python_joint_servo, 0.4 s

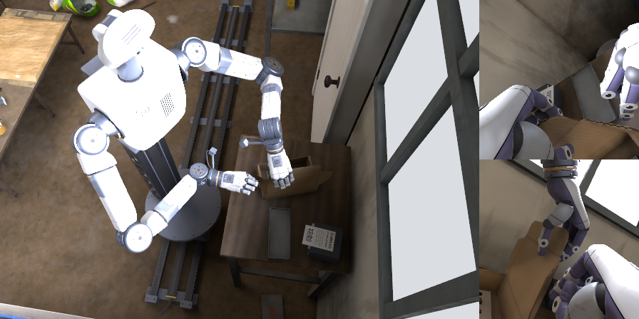R joints 45 23 -99 110 -46 -64 108, 464 99 151, 58 46 -67, 67 20 72, 0, tips 21 44 80, 17 48 124, 6 43 74, -10 41 66, -22 39 60. L joints 41 45 -49 116 44 -71 8, 529 152 192, 13 14 -98, -72 69 0, 22, tips 15 -28 124, 21 -66 125, 4 -65 125, -13 -66 122, -27 -68 109. Torso joints 841. Base. Camera 812 -361 1435, -32 35 -88, 77 63 -3
right.servo_j([0.790, 0.400, -1.727, 1.916, -0.798, -1.116, 1.876])
right.gripper.move(0.000)
right.move_thumb(0.021, 0.044, 0.080)
right.move_index(0.017, 0.048, 0.124)
right.move_middle(0.006, 0.043, 0.074)
right.move_ring(-0.010, 0.041, 0.066)
right.move_little(-0.022, 0.039, 0.060)
left.servo_j([0.721, 0.777, -0.853, 2.030, 0.774, -1.245, 0.148])
left.gripper.move(0.022)
left.move_thumb(0.015, -0.028, 0.124)
left.move_index(0.021, -0.066, 0.125)
left.move_middle(0.004, -0.065, 0.125)
left.move_ring(-0.013, -0.066, 0.122)
left.move_little(-0.027, -0.068, 0.109)
torso.move(0.841)
base.move(0.000, 0.000, 0.000)

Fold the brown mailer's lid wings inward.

right.servo_j([0.790, 0.399, -1.727, 1.915, -0.797, -1.116, 1.876])
right.move_thumb(0.022, 0.044, 0.081)
right.move_ring(-0.010, 0.040, 0.067)
left.servo_j([0.738, 0.820, -0.805, 1.906, 0.923, -1.172, 0.029])
left.gripper.move(0.023)
left.move_index(0.021, -0.065, 0.125)
left.move_middle(0.003, -0.065, 0.125)
left.move_little(-0.028, -0.067, 0.109)
